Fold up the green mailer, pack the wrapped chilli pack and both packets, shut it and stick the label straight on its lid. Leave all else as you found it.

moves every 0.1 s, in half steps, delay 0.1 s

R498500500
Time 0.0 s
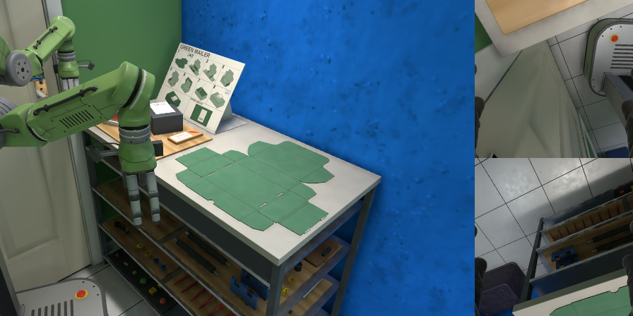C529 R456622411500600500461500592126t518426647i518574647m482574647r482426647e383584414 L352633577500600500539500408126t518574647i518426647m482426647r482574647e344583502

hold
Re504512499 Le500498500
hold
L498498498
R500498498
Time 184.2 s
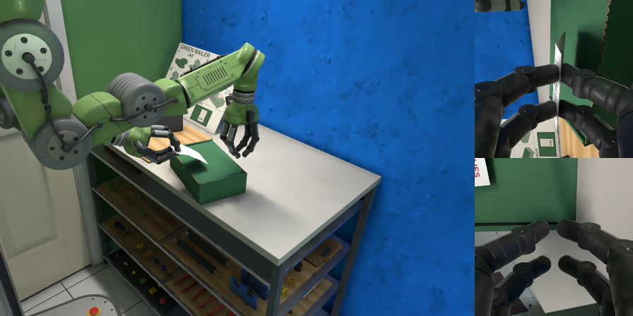C529 R509625479497600498587503549005t519489647i518511647m482511647r482489647e452573431 L465625480580541545464591480000t519509643i518498641m482498642r482508643e348608491

R495500503 L564502535
R484504525e499510514 L555506530e521502486
R469506547e496510526 L542512524e528502486
R463508555e494504529 L522520513e516506493
R463510555e494504529 L505524503e505502497
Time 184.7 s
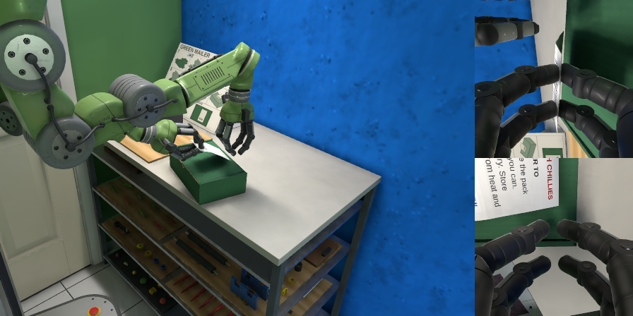C529 R505626486497600498587503549005t519489647i518511647m482511647r482489647e451574434 L480627488580541545465591480000t519509643i518498641m482498642r482508643e357610484

R467518546e497502516 L498526500t500488494i500521486m500522485r500480490e498506500
R474526535 L498524500
R480538524 L498516500
R484540519 L498504498
R489534512
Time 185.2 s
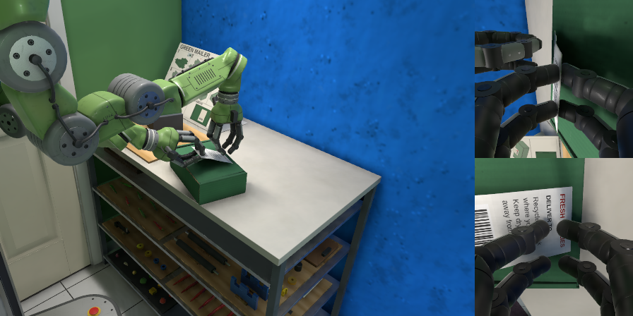C529 R498634497497600498587503549005t519489647i518511647m482511647r482489647e449576439 L480633488580541544465591480000t519509643i518498641m482498642r482508643e357611484

R493526505
R496520499
R498518498 Li500521485r500481491
R500518498
R498518500i500501500
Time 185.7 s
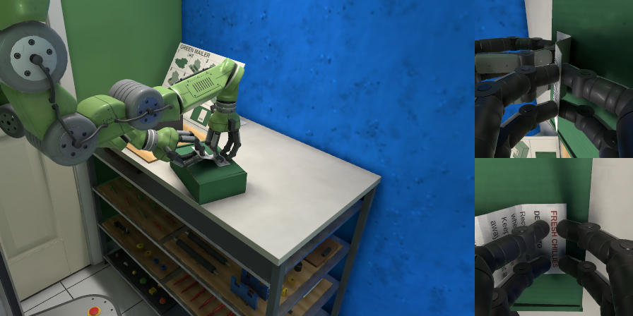C529 R497640498497600498587503549005t519489647i518510646m482511647r482489647e449579440 L480633488580541544465591480000t519509643i518498641m482498642r482508643e357611484

R497520497
hold
hold
Ri500502501 Lt500494498i500512493m500512493r500490496
Lt500501500i500501500m500501500r500499500
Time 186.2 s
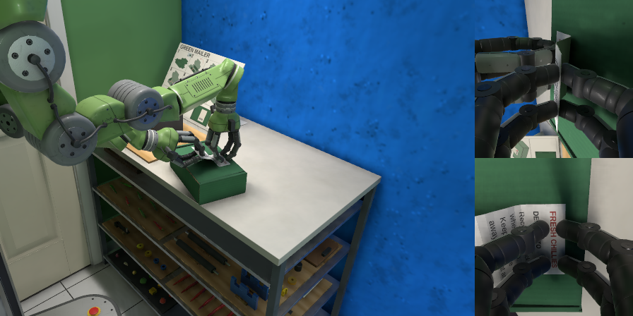C529 R497640498498600499587502549005t519489647i518510646m482511646r482489647e449579440 L480633488580541544465591480000t519509644i518498641m482498642r482509644e357611484

Li500499500m500499500r500501500
Ri500503501 Lt500501500i500498500m500498500r500501500
Lt500502500i500498500r500502500
Lt500503500i500497500m500498500r500503500
Lt500511501i500487502m500486502r500511501
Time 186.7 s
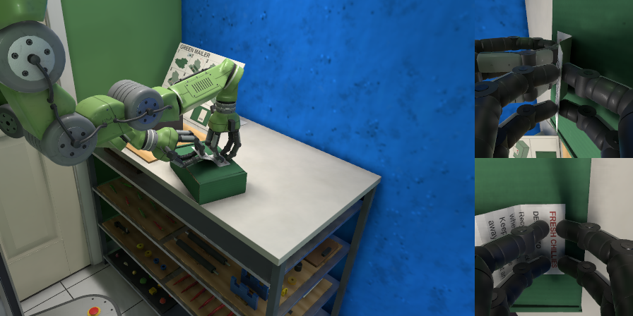C529 R497640498498600499587502549005t519489647i518510646m482511646r482489647e449580440 L480633488580541544465591480000t518512644i518496642m482496642r482511644e357611484

Lt500514502i500484504m500484504r500514502
Ri500504502m500501501 Lt500515502i500485504m500485503r500515502
Lt500511501i500491503m500491502r500511502
Lt500507501i500495501m500495501r500508501
Lt500498500i500503500m500503500r500497500
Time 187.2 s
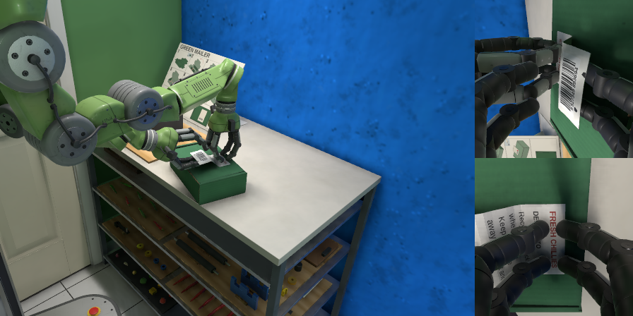C529 R497640498498600499587502549005t519489647i518510646m482511646r482489647e449580440 L480633488580541544465591480035t518530646i518478646m482478646r482529646e357611484

Ri500505502 Lt500487498i500514496m500514496r500483496
Rm500501502 Lt500478494i500525490m500526490r500471490
Lt500479492i500527487m500527487r500470487
Rm500502502 Lt500494498i500510496m500510496r500489496
R497518497i500506502 Lt500502503i500496504m500499503r500499502
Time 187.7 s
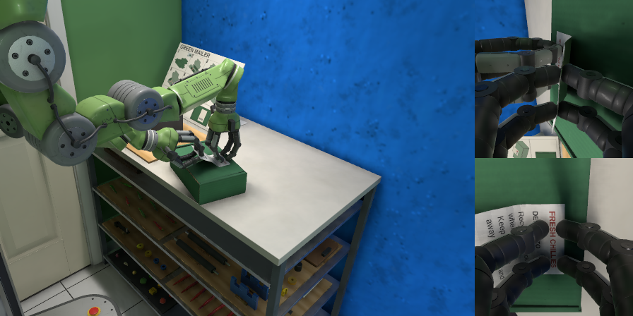C529 R497640498498600499587502549005t519489647i518510646m482510646r482489647e449580440 L480633488580541544464591480000t518511642i518499638m482498639r482510641e357611484

L491498494t500504503i500493505m500496504r500502503
Rt499500499m500504502 L484498490t500505503i500493505m500495504r500505503
Ri500507503 L484500490t500505502i500493503m500493503r500505502
Rr500500499 L482498490t500499500i500498502m500497502r500500501
Rt501500500m500505502 L480498489t500497499i500499501m500498501r500498499
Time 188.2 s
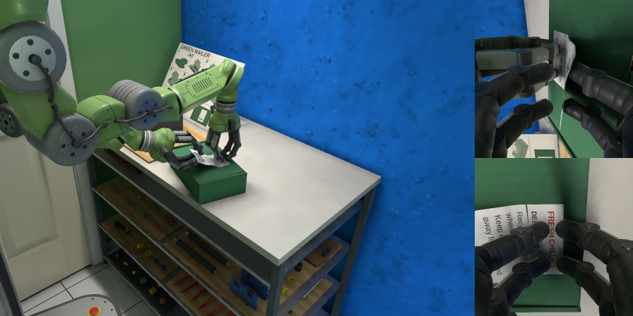C529 R497640498498600499587502549004t518489646i518509646m482509646r482489647e449580440 L478633487580541544465591480013t518520647i518491644m482491644r482517647e356611485

Ri500508503 L478496487t500497499i500499501m500499501r500498499
Rt501500501r500500501 Li500498501m500498501
Rm500506503 L497500497t500501501r500501500
Ri500508503
Rm500506502 L500500500i500499500
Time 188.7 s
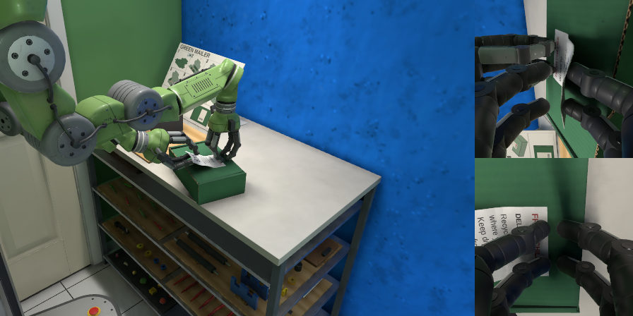C529 R497640498498600499587502549005t519490646i518510646m482510646r482489646e449580440 L474633485580541544465591480012t518517646i518489646m482489646r482516646e353611486

Lm500499500
Li500499500
Rt500498501m500507503
Ri500508504 L502502500
hold
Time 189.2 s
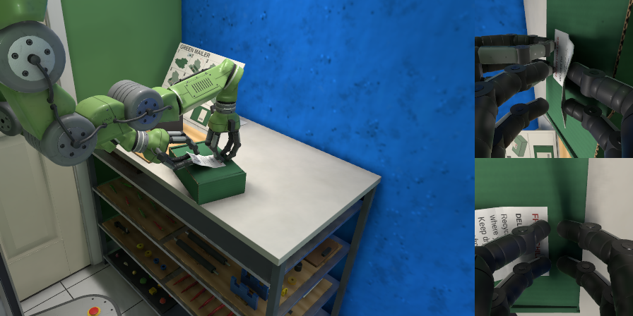C529 R497640498498600499587502549005t519490646i518511646m482510646r482489646e449580440 L474633485580541544465591480014t518518647i518488646m482488646r482517646e353611486

hold
Rt499498500r500499500
Rm500508502
R495510495i500509503
R491496494t500501500m500508503
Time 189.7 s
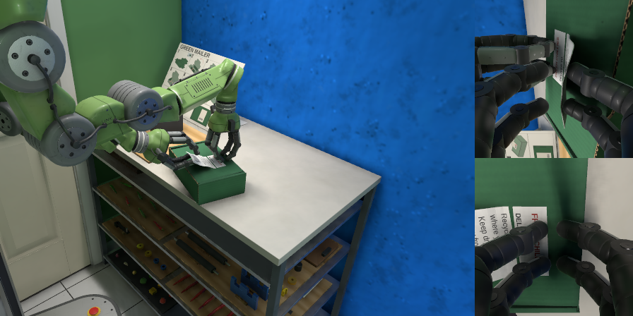C529 R497640498498600499587502549007t518488647i518510647m482510646r482489647e449580440 L475633485580541544465591480014t518518647i518488646m482488646r482517646e353611486

R491490494 L503500503
Rm500503501 L509498506
R497494497i500497499m500496499r500501500 L511498506
R497496497i500493498m500494498 L511498506
R497502497 L509500506
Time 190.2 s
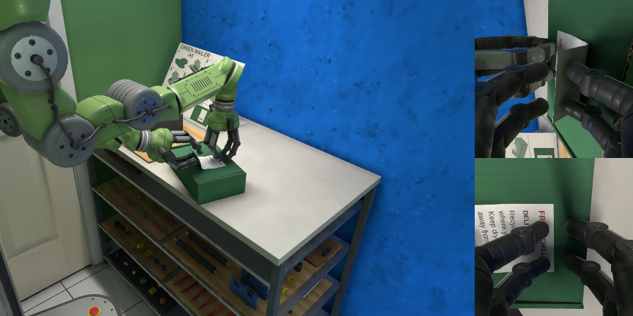C529 R496639497497600498587503549012t518489647i518517649m482515648r482489647e448579439 L477633487580541544465591480014t518518647i518488646m482488646r482517646e354611485

R498510498i500496498
R498516500i500498499 Lt500506500i500489501m500489501r500506501
R498516500
R497518497 Li500491500r500505500
Lm500496500
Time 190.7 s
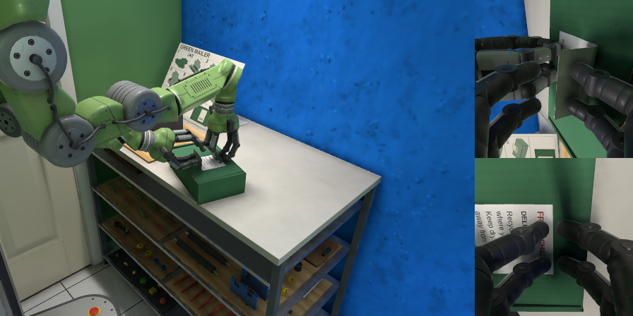C529 R496640497498600499587502549006t518489647i518510646m482510646r482489647e448580439 L478633487580541544465591480027t518522647i518479647m482479647r482521647e355611485

Rt501500500
Rr500499500 Lt500494500i500510500m500510500r500494500
Rt501501500i500501501 Lt500497500i500508500m500508500r500498500
R497506497m500502501 L498500500t500492498i500514498m500514497r500490498
R498484500 L495500497t500489497i500515496m500515495r500486496
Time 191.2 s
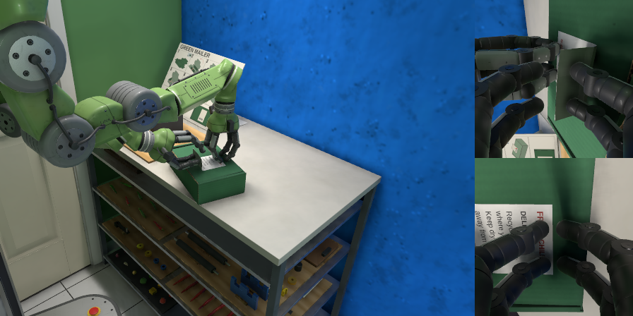C529 R496640497498600499587502549005t519489647i518510646m482510646r482489646e448580439 L478633487580541544464591480021t518521647i518484646m482484647r482520647e355611485

R508474483 L491502494t500489497i500514495m500514495r500485495
R524474456 L487504493i500511496m500511496r500488496
R533488435t499499500m500499500 L487504493t500493497i500509496m500510496r500489496
R538498429 L490504492t500494497i500509496m500510496r500490496
R529508443 L493504494t500493498i500509496m500511496r500489496
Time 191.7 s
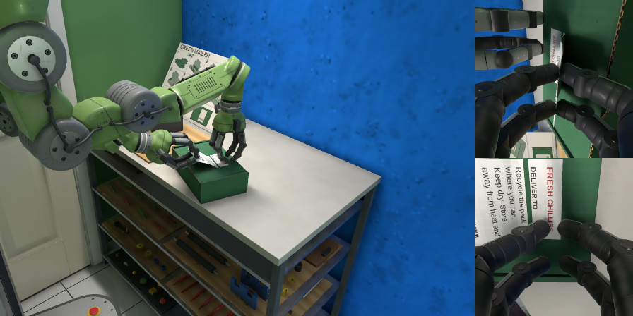C529 R502636488497600499587503549006t518489647i518511647m482511647r482489646e449578435 L476634486580541544465591480000t518510644i518497643m482496643r482508644e354611486

R514516472 L497502497t500493498i500510496m500512495r500488495
R503522495 Lt500492497i500511495m500513494r500486494
R498522502 Lt500491496i500512494m500514493r500485493
R496516501 Lt500490495i500513493m500515492r500484492
R494512499m500501500 Li500514492m500516491r500483491
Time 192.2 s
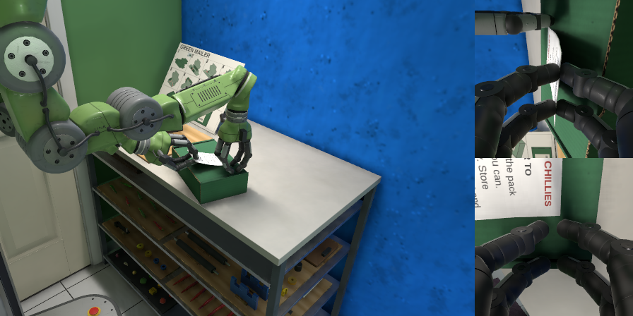C529 R505640483498600499587503549006t518489647i518510646m482510646r482489646e450581431 L475635486580541544465591480000t518510645i518498643m482497644r482508644e353611486

Lt500489494i500515491m500517490r500482490
Lt500488494i500516491m500519489r500481490
Rm500502501 Lt500487494i500517490m500519488r500480489
Lt500487493i500518489m500520487r500479488
Ri500502501 Lt500486493i500519488m500521487r500477487
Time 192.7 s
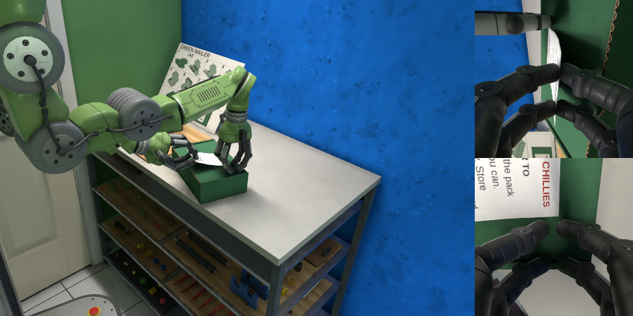C529 R505640483498600499587502548005t518489647i518510646m482510646r482489646e450581431 L475635486580541544465591480000t518509644i518498643m482497643r482508644e353611486

Rm500503501 Lt500485492i500520487m500522486
Li500521487m500523486r500475486
Rm500503502 L496498499t500484492i500522486m500524485r500474485
Ri500502502 Lt500483491i500523485m500525484r500473484
Rm500504502 Lm500526483
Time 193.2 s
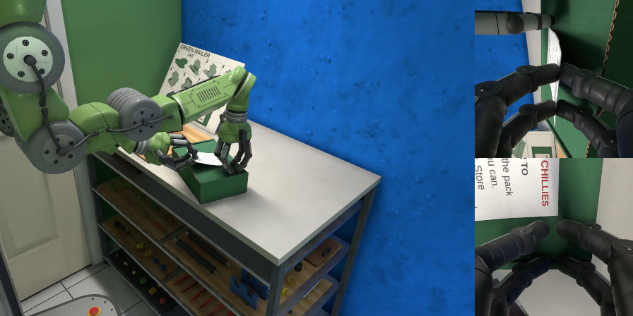C529 R505640483498600499587502548006t518489647i518510646m482510646r482489646e449581431 L475635485580541544465591480000t518509644i518498643m482497643r482507644e353611486

hold
Ri500503502
L500498500
L503492503
R496510499498498502500 L505484503
Rm500505502 L507480504
L507480504
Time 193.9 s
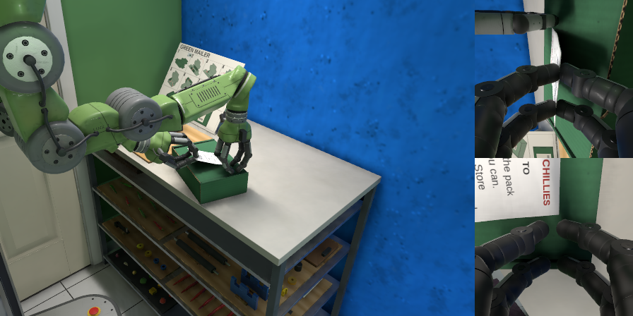C529 R505640483498600499587502549005t518489647i518510646m482510646r482489646e450581431 L476633486580541544465591480000t518509644i518498643m482497643r482507644e354611486

Ri500504502 L507480506
L507480506
L507480504500502500500
Rm500506502 L507480504
Ri500505503m500506503 L505480503
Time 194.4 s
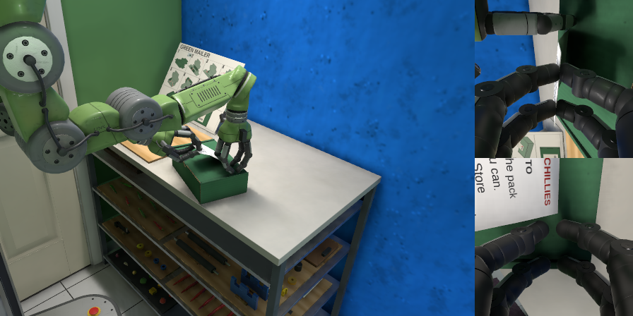C529 R505640483498600499587502549005t518489647i518510646m482510646r482489646e450581432 L478628487580541544464591480000t518509644i518498643m482497643r482507644e355610485

L505480505
L507480506
L507480504
Ri500505502m500506502 L507480504
L507480504
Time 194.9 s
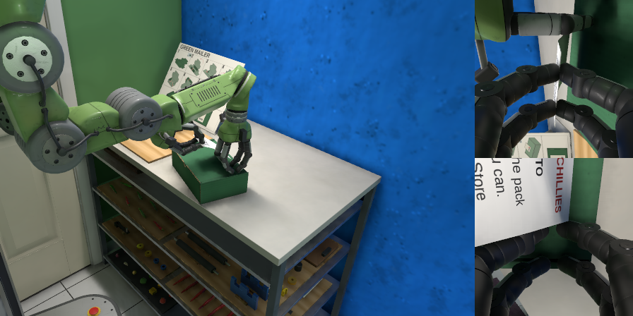C529 R505640483498600499587502549006t518489647i518510647m482510647r482489646e450581432 L480623488580541544464591480000t518509644i518498643m482497643r482507644e357609484

Ri500506502m500507502 L505488503
hold
hold
hold
R497494503500502502500 L498512500
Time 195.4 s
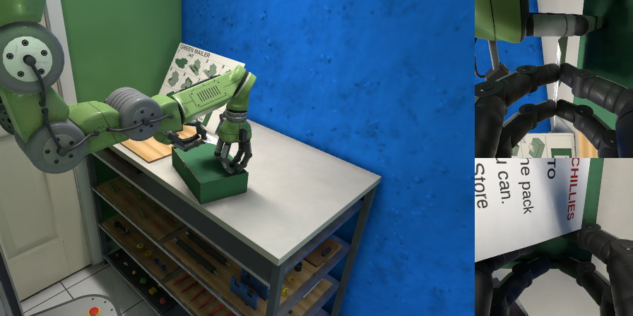C529 R505640483498600499587502549006t518489647i518510646m482511646r482489646e450581432 L481620489580541544464591480000t518509644i518498643m482497643r482507644e358609484

R500478508 L498524500
R498470520500502500500i500503501m500503501 L498530498500498500500
R490470526i500497499m500497499 L497530497
R477480538500502500500i500496498m500495498 L495528495
R469490548t501500500i500496498 L497528495500498498500r500473483
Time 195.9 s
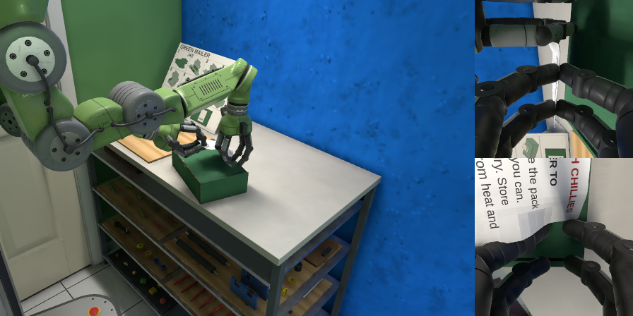C529 R505636486497600498588503548010t518489647i518515648m482516648r482489646e451578434 L481626489580541545464591480000t518509644i518498643m482497643r482508644e358610484

R467500550m500497499 L497530497
R469508547 L498528498
R476516534 L501516494m500524485r500473485
R485518521i500498500 L504506491t501482489m500522487r500473486
R490522510t502498500 Lm500521488r500473487
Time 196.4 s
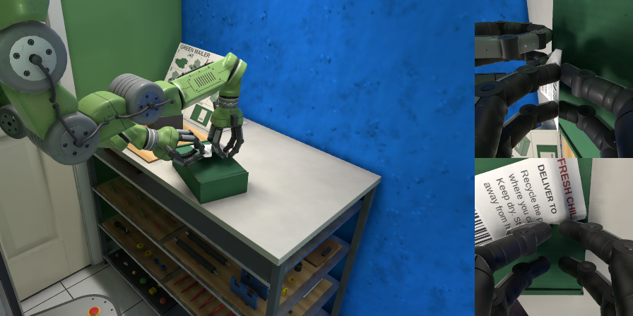C529 R499636497498600497588503547005t517490646i518512646m482511647r482489646e449576440 L480633490578540548465592480000t518510645i518499643m482499641r482509642e358612484

R492522507t502499500
R495522505 Lt500480487i500519487r500473485
R493522503i500503502 Li500516490r500473485
Rt502503499
R494518501i500506503
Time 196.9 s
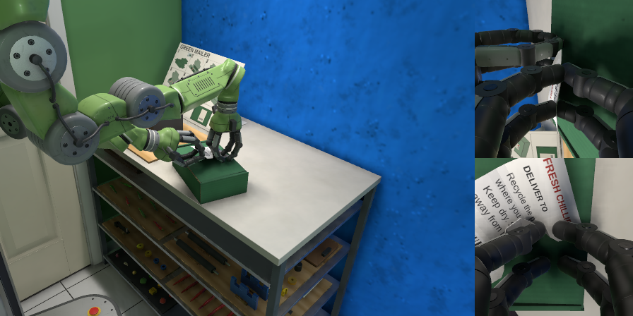C529 R498640498498600498588502547005t518486647i518507645m482510646r482489646e449578440 L480633490578540547465592480000t518511645i518502641m482497642r482508643e358612484

Rt503504499 Lt500481489i500517488m500524486
Rt503505499i500507504m500501501r500500501 Li500520486
Ri500508504 Lt500483491m500525484
R496508499t502505498i500509504
R499498496t502506498i500510504
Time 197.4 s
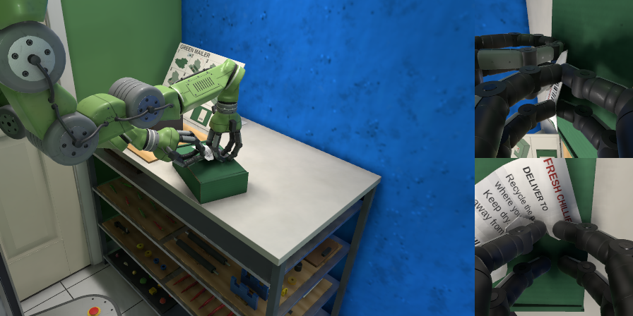C529 R498640498498600499588502548005t518487647i518507645m482510646r482489647e449578440 L480633489579540546465592480000t518509644i518501641m482497643r482507644e358612484

R504488493i500510505m500501501r500499500
R506480489i500510505
R513480478t501504498i500509504
R519484469m500499500
R522484464t500499500i500497498
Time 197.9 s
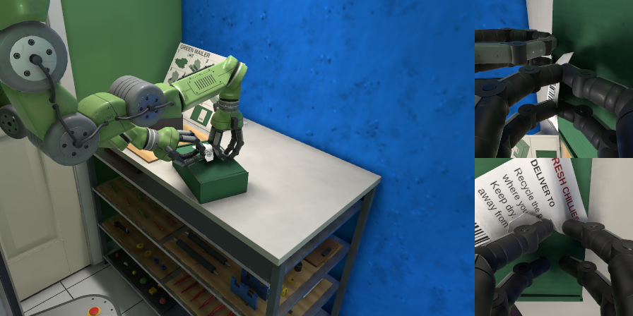C529 R500637496498600499588503547008t520493645i518517650m482512647r482489647e450577439 L481633489580540545465592480000t518510645i518501642m482497643r482507644e357612484

R525484462t498499500i500494497
R523478462t497498501i500494498 Lr500472482
R522470464i500496499 Lr500470480
R519466469t498499500i500498499 Lt500486493i500518489m500518490r500473483
R516466475t499499500 Lt500491495i500512493m500512494r500479488
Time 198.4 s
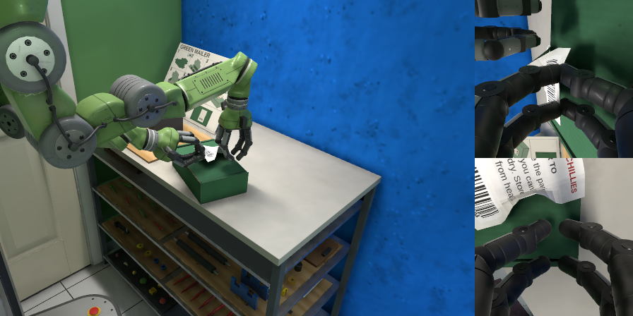C529 R506632487497600499588503547005t519491646i518512647m482511647r482489647e451575435 L480633489580540545465592480000t518508644i518501641m482501641r482510646e357612484

R508478483 L498498498500498500500t500490494m500513493r500478487
Rt500499501 Lt500488494i500513492
Li500514491m500514492r500477486
Lt500486493i500515491m500515492r500476486
Lm500516491r500475485
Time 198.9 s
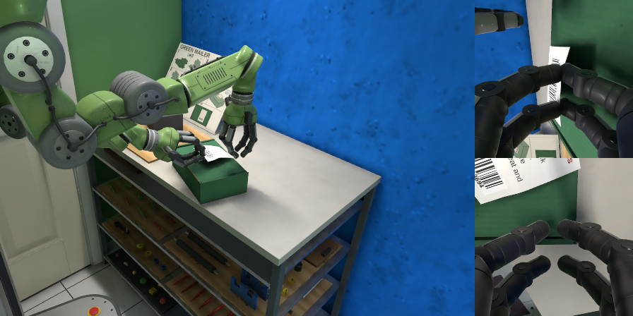C529 R508628484497600498588503547006t518489647i518511646m482511647r482489647e452572433 L480633489579540546465591480000t518510645i518501642m482501641r482510646e357612484

L496496499500504500500t500485492i500516490
L494492499500508500500i500517490m500517490r500474484
L492490498500512500500t500484492
L492492498500516500500t500484491i500518489m500518489r500473483
L490496498500520500500t500483491r500472483
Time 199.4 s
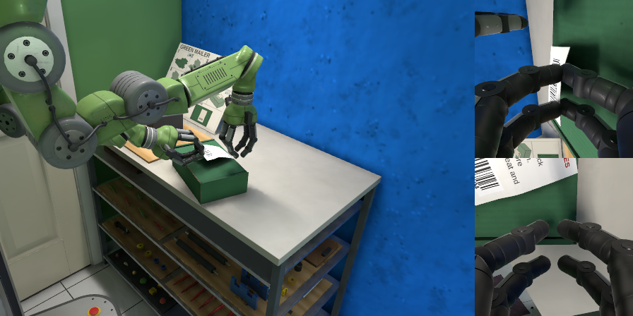C529 R508628484497600498588503547006t518489647i518511646m482511647r482489647e452572433 L480632488581541541464591481000t518510645i518501641m482501641r482510646e355611485

L488498497500522500500i500519488m500519488r500472482
L488502497500520500500r500471482
L490506498500518498500t501482490i500520487m500520487r500471481
L492508498500514498500m500521487r500470481
L492510498500510500500i500521486r500470480
